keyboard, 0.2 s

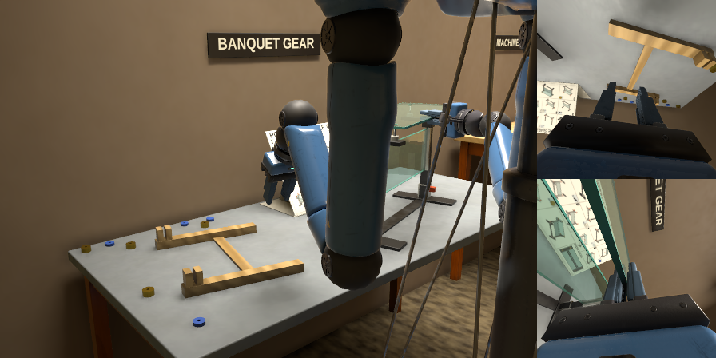R 464 192 1436, -55 -2 84, 1 -100 -2, 10. L 13 322 1084, -20 86 46, -89 3 -45, 36. Base. Camera 532, -1 25 97, 100 2 0

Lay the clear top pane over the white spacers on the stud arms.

R> f5 x10
